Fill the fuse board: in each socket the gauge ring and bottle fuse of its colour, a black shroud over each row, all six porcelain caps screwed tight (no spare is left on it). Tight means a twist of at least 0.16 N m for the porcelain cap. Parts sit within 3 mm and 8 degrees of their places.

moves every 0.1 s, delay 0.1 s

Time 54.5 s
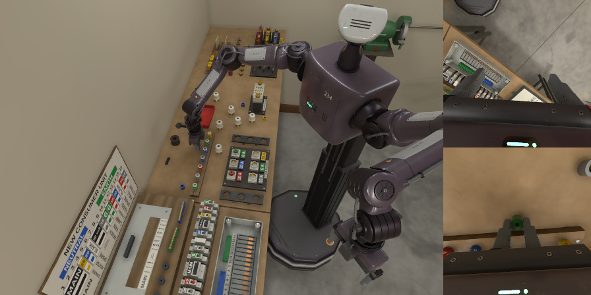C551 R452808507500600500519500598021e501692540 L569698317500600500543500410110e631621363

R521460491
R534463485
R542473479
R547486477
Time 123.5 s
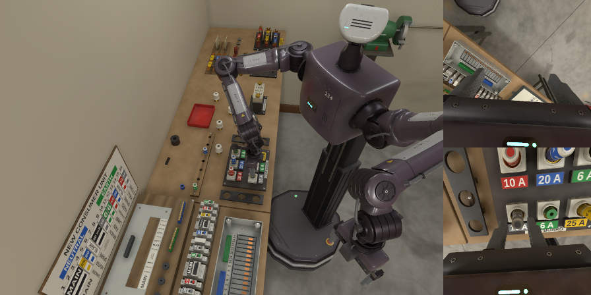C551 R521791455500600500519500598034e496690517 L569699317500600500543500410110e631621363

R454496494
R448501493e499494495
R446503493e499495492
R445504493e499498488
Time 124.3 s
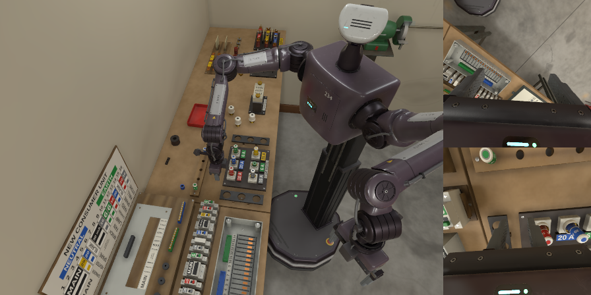C551 R477790447500600500519500598034e495685510 L569698317500600500543500410110e631621363

R451509495
R459511496
R472511497
R486507499
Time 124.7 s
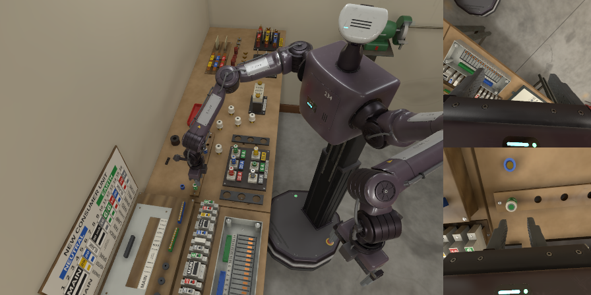C551 R455796443501600500519500598034e499692492 L569699317500600500543500410110e632621363

R496504502
hold
hold
hold
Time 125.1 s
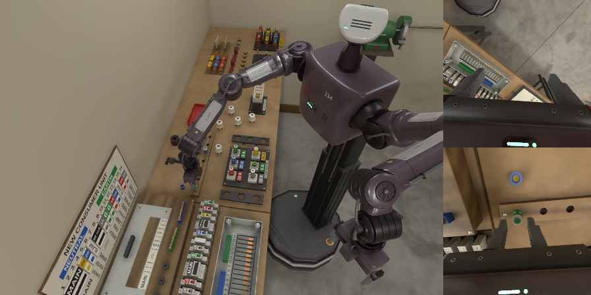C551 R452797443500600500519500598034e500693490 L570698317500600500543500410110e632621363

hold
hold
hold
R503499502
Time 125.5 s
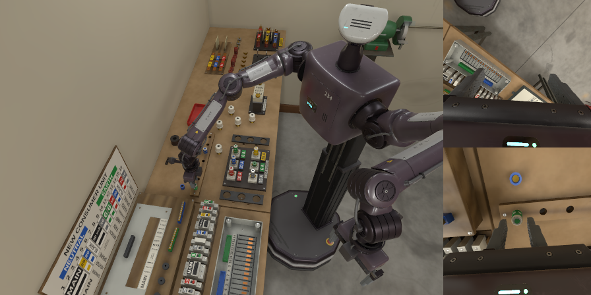C551 R452797443500600500519500598034e500693490 L569699317500600500543500409110e632621363

hold
hold
hold
hold
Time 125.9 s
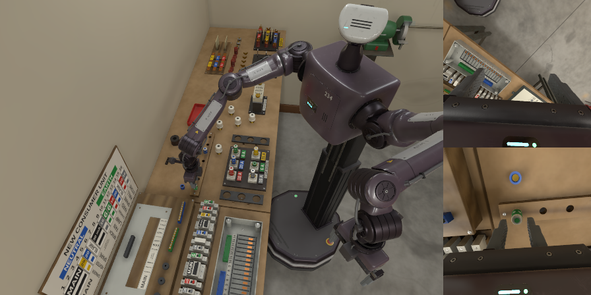C551 R452797443500600500519500598034e500693490 L569698317500600500543500410110e632621363

R501503502
R501507502
R502512502
R501515502500500500478
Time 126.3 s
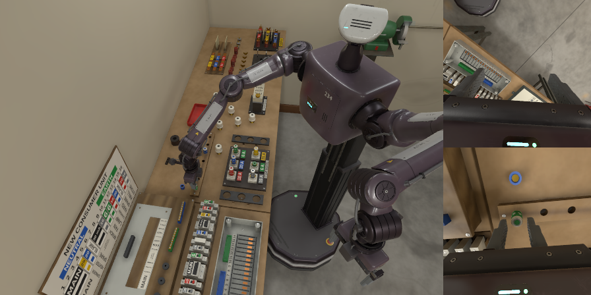C551 R452800443500600500519500598034e500694489 L569698317500600500543500410110e632621363

R501513502
R502507502
R502502502
hold
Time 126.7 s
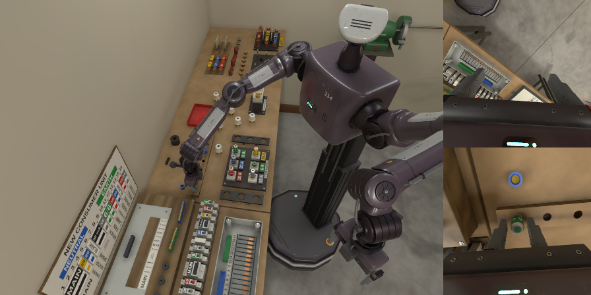C551 R452805443500600501519499598031e503699485 L569699317500600500543500410110e632621363

hold
R502499502499500500490
R502499502499500500490
R502498502500500500490
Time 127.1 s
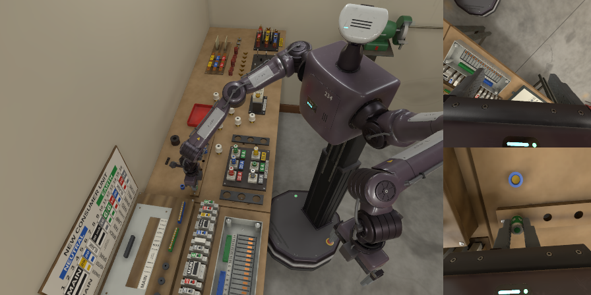C551 R452805443500600500519500598020e503699485 L569698317500600500543500409110e632621363

R502494502
R503488503
R508479505
R516472508
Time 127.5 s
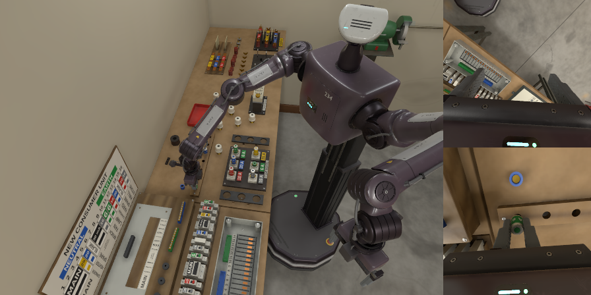C551 R452802443500600500519500598020e502697487 L569699317500600500543500410110e632621363

R528471513
R540474517
R548478518
R552482519
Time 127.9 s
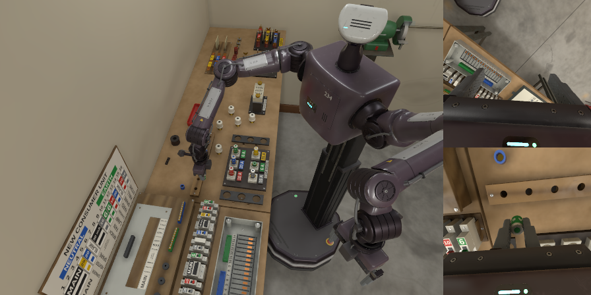C551 R465790449499600500519500598020e496687506 L569698317500600500543500409110e632621363

R553486519
R553488519e503495530
R553488520e503493524
R553488520
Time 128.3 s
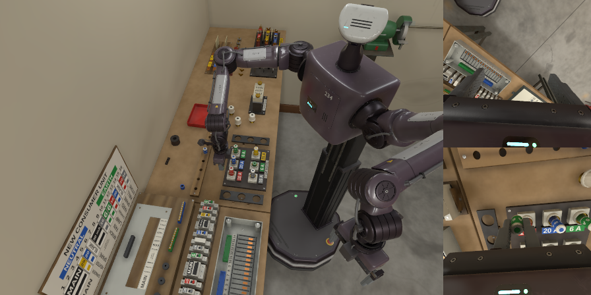C551 R488784457500600500519500598020e496684523 L569698317500600500543500410110e631621363

R553490520
R553494521
R552501520
R549508519
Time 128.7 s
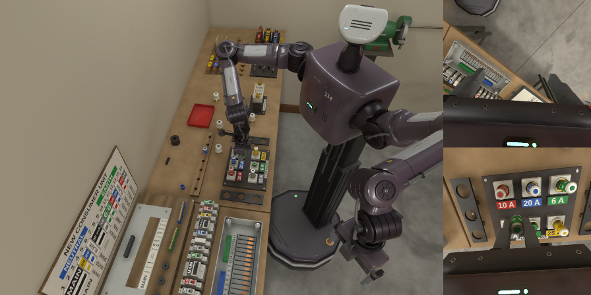C551 R513780467500600500519500598020e498684534 L569698317500600500543500410110e631621363

R539519515
R526527510e501514497
R513523505
R504515502
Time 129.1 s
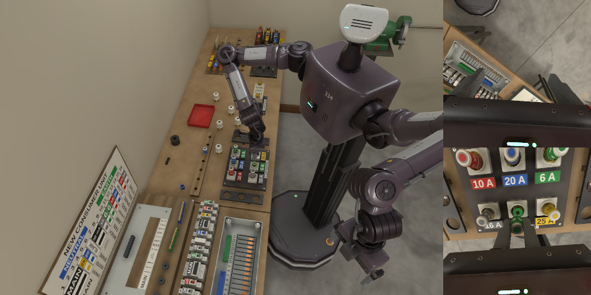C551 R525790472500600500519500598020e499690534 L569698317500600500543500410110e631621362

R502507502
hold
hold
hold
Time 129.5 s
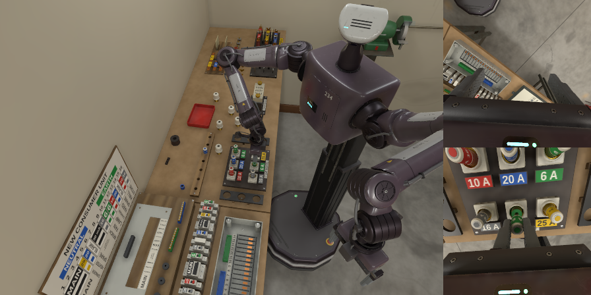C551 R526792472500600500519500598020e499691534 L569698317500600500543500409110e631621363

hold
R499499500
hold
R499500501
R500500501
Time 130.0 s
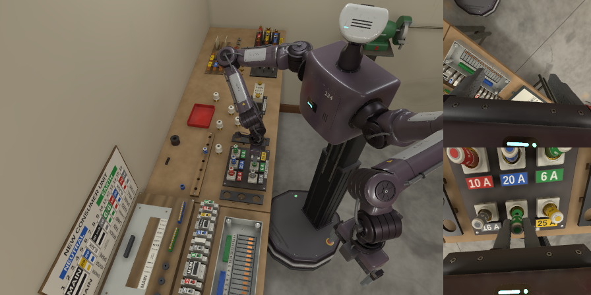C551 R525792472500600500519500598020e499691533 L569698317500600500543500410110e631621362

hold
hold
R500501502
R499504502
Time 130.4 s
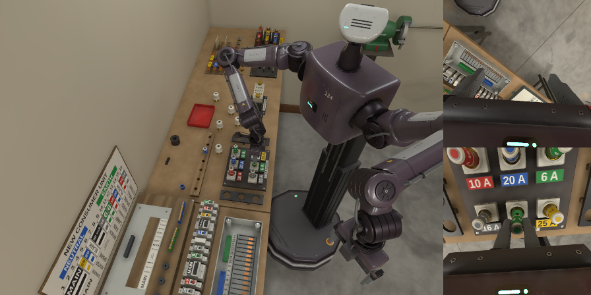C551 R525792472500600500519500598020e499691533 L569698317500600500543500410110e631621362

R499508502
R500511502
R500510501
R500506501
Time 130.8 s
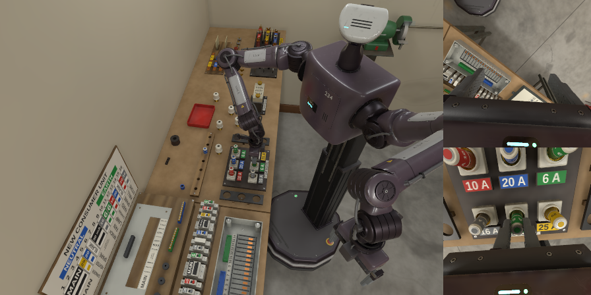C551 R525796472500600500519500598020e499693533 L569698317500600500543500410110e631621362

R501503501
hold
hold
R500499501500500500514
hold
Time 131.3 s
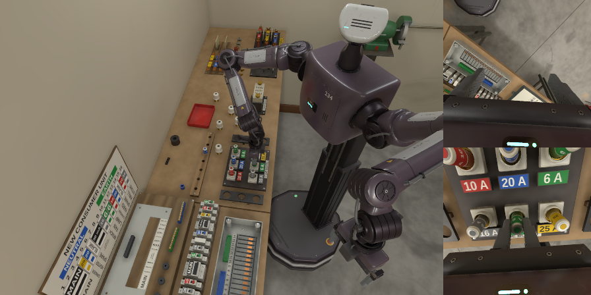C551 R525797472500600500519500598020e499693533 L569698317500600500543500410110e631621363

hold
hold
hold
R501496502
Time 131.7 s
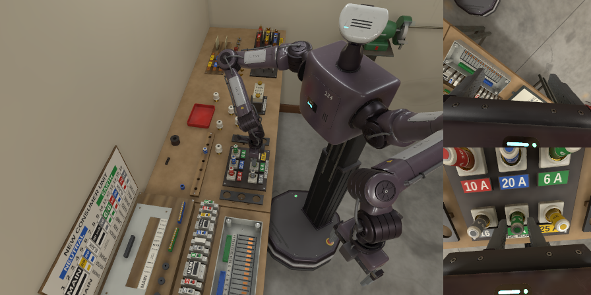C551 R525797472500600500519500598034e499693533 L569698317500600500543500410110e631621362

R501491502500500501529
R501483503
R501477507
R500480521
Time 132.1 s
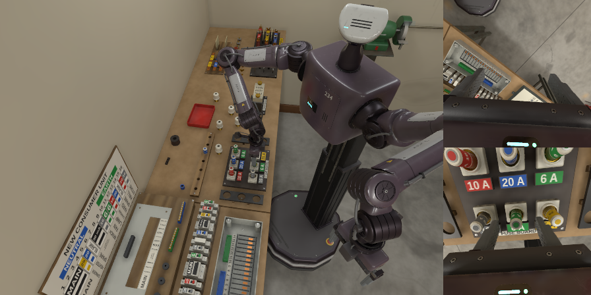C551 R525790473499600500519500598063e499690535 L569699317500600500543500410110e631621363

R500489537
R501497549
R502501553
R502505553
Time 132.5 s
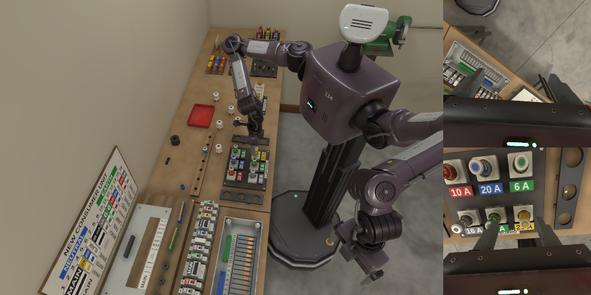C551 R524787489500600500519500598063e506687551 L569698317500600500543500409110e631621363

R501509551
R500517548
R501526543
R501532532
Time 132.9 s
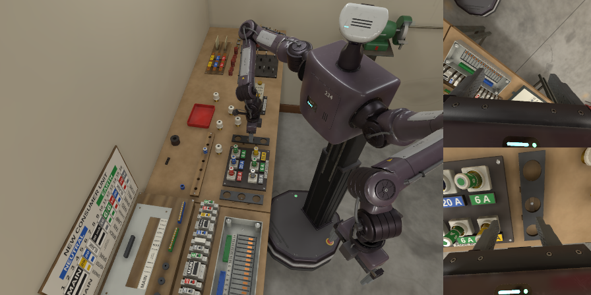C551 R524793511500600500519500598063e525683573 L569698318500600500543500410110e631621362

R500533520
R500525509
R500514502
R501505500
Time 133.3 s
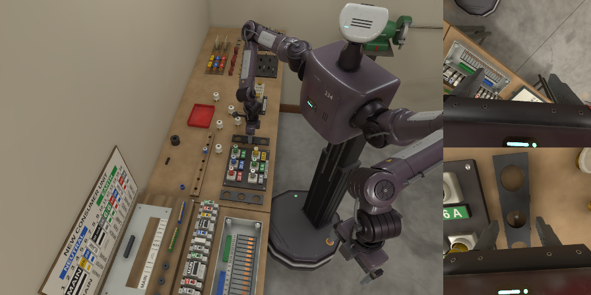C551 R524806518500600500519500598063e528684574 L569698317500600500543500410110e631621362

hold
hold
hold
R501504500
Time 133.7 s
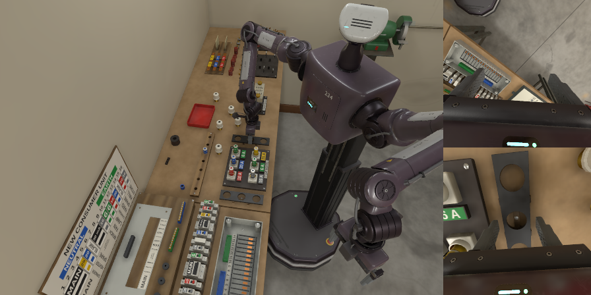C551 R524806518500600500519500598063e527685574 L569698317500600500543500409110e631621362

R501508500500500500492
R501509500
R500508500500500500460
R501504500499500500460
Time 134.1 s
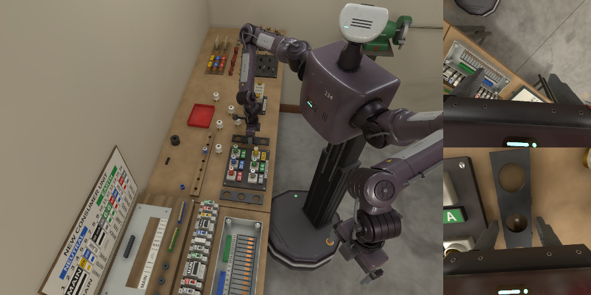C551 R524810518500600500519500598063e525686572 L569698317500600500543500410110e631621362

R502501501499500500460
R501500501500500500460
R501499501500500500490
R500496500500499500490
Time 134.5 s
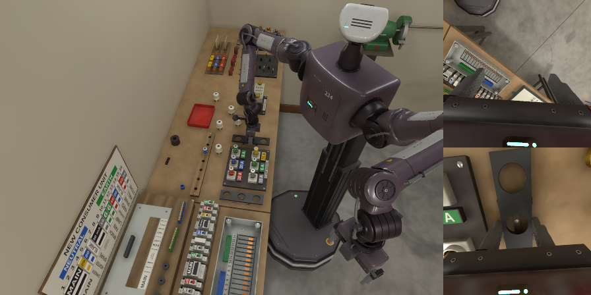C551 R524811518500600500519500598049e525687572 L569698317500600500543500410110e631621362

R500490500500496500490
R501477499500488500500
R502464496500480500500
R501456490500472500500
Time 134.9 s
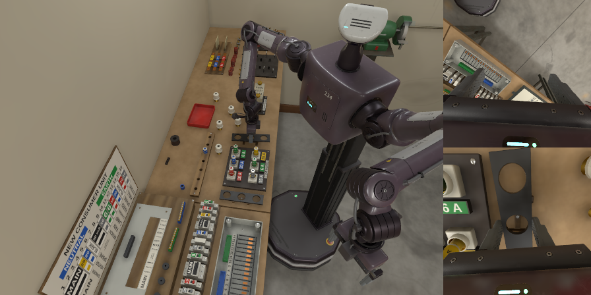C551 R524801517500600500501500600049e530683576 L569698317500600500543500409110e631621362

R501454482500465500500
R501461469500461500500
R501471459501460500500
R500485452501461500500
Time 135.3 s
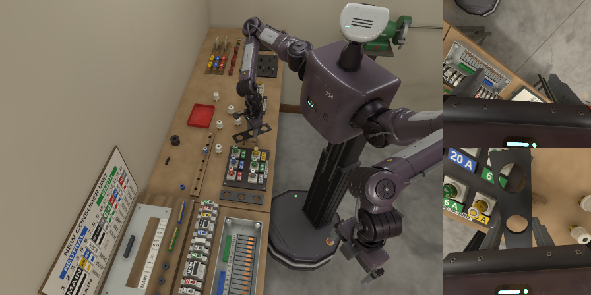C551 R525784505500600500447500585049e524683572 L570698318500600500543500410110e631621362

R500496450500462500500e448509448
R501503449500463500500
R502506451500465500500
R503509457499470500500
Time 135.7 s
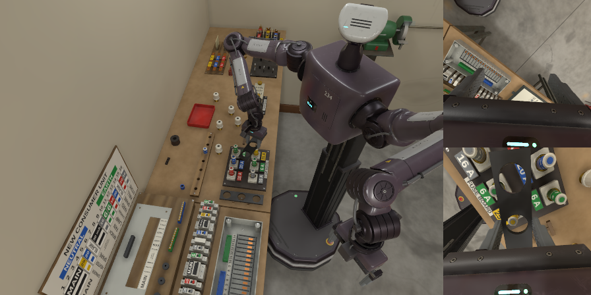C551 R524784485500600501413500548049e507686553 L569699317500600500543500409110e631621362

R503511466499477500500
R502510480499486500500
R500507493499493500500
R500504500
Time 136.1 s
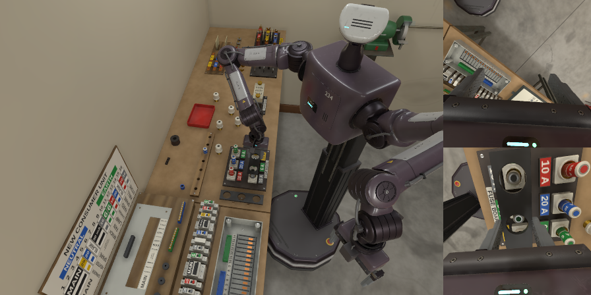C551 R525789472500600500402500520049e499691535 L570699317500600500543500410110e631621362

R500501502500499500500
hold
hold
R500503501
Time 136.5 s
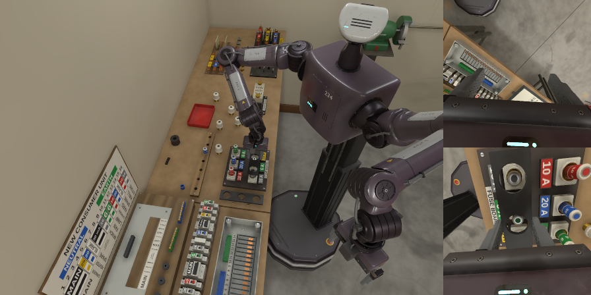C551 R525789472500600500402500518049e499691535 L569698317500600500543500409110e631621362

R500509501
R500518502
R500525502e500509494
R501527502
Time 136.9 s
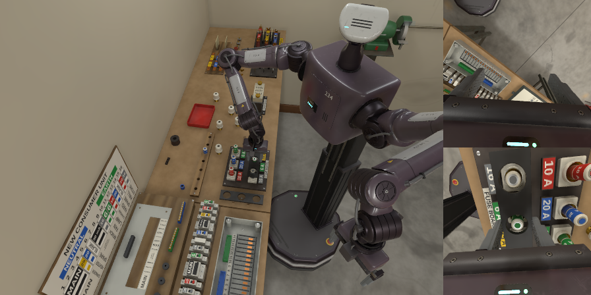C551 R525795472500600500402500518049e500693534 L569699317500600500543500410110e631621362

R500525501
R501518501
R501509501
R501503501
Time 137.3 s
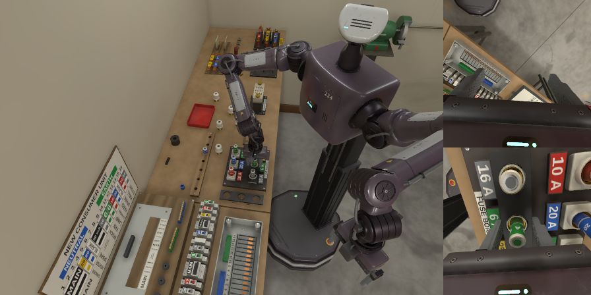C551 R525805472500600500402500518049e500698532 L569698317500600500543500410110e631621363

hold
hold
R500500502500500500514
hold
hold
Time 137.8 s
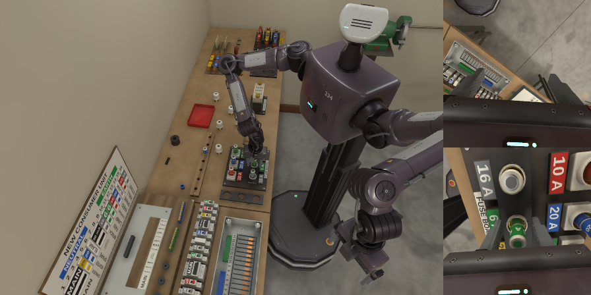C551 R525805472500600500402500518049e500698532 L569698317500600500543500410110e631621362

hold
hold
hold
R501497501
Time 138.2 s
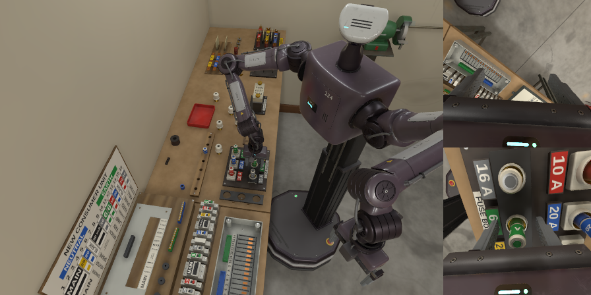C551 R525806472500600500402500518063e500698532 L569698317500600500543500410110e631621362

R501492501
R500481501
R500467501
R499463496500504500500
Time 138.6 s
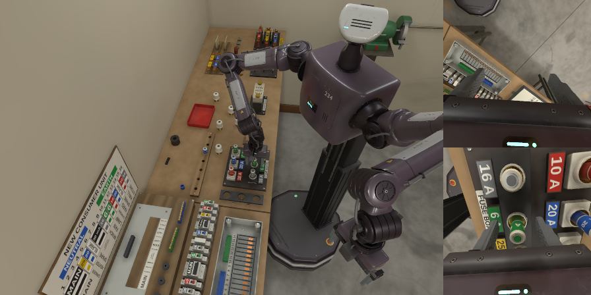C551 R525801472500600500402500518063e500696533 L569698317500600500543500410110e631621362

R495469487500512500500
R489481474500524500500
R482495461501537500500
R479505453501544500500
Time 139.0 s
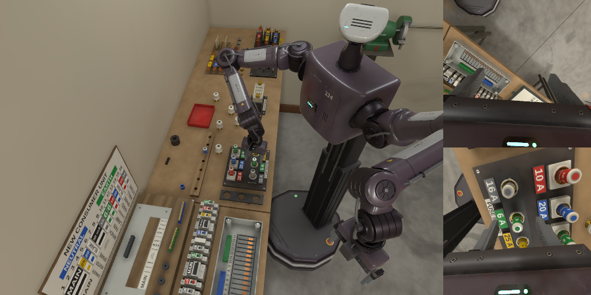C551 R522788466500600499407500537063e498692530 L570698317500600500543500410110e631621362

R479508452500547500500e497511457
R480512453499549500500
R480517454499550501500
R483523461500547500500
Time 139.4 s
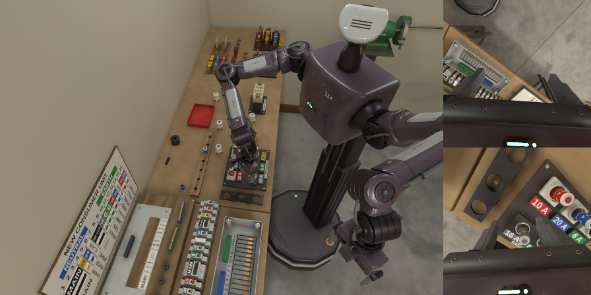C551 R512793441500600500462500593063e498700507 L569699317500600500543500409110e631621363

R487529471500540500500
R492528482499530501500
R496520493499517501500
R499510500499507501500
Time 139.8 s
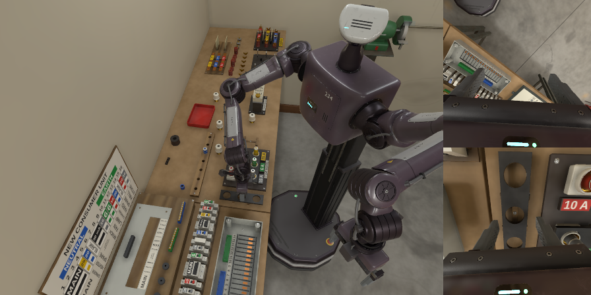C551 R508804430501600501512499599063e502707498 L569699317500600500543500410110e631621363

hold
hold
R500499502500500500500
hold
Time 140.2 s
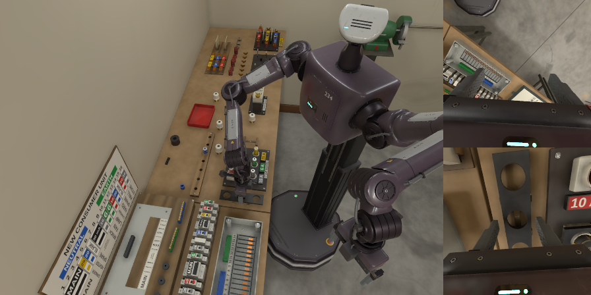C551 R507806429500600500519500598063e503708498 L569698317500600500543500409110e631621363

hold
R500501501
R500503502
R500507502
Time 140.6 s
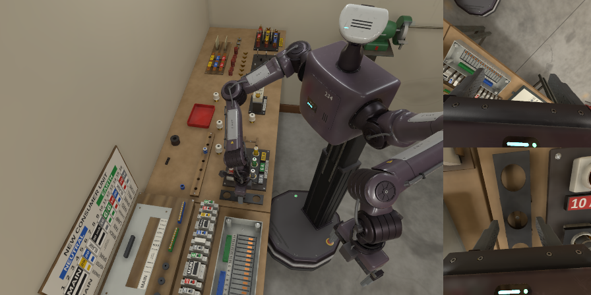C551 R507807429500600500519500598063e503708498 L569699317500600500543500410110e631621363

R500509502500500500492
R501507502
R501504501500500500460
R500501501500500500460
